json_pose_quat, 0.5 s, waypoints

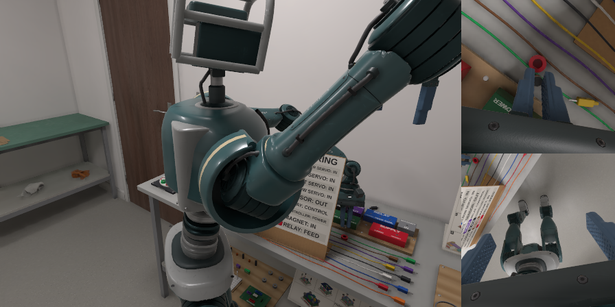R 393 -138 556, 0 0 -100, 0 -100 0, 110. L 529 139 55, -13 -29 -95, -91 41 0, 11. Base. Camera -80 -650 701, 20 91 -37, 98 -21 0
{"right": {"position": [0.393, -0.138, 0.556], "rotation": [0.000, 1.000, 0.000, 0.000], "gripper": 0.110}, "left": {"position": [0.529, 0.139, 0.055], "rotation": [0.137, 0.536, -0.828, 0.089], "gripper": 0.011}, "base": [0.000, 0.000, 0.000]}

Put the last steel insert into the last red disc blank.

{"right": {"position": [0.393, -0.137, 0.556]}, "left": {"position": [0.529, 0.133, 0.049], "rotation": [0.127, 0.532, -0.833, 0.085], "gripper": 0.000}}
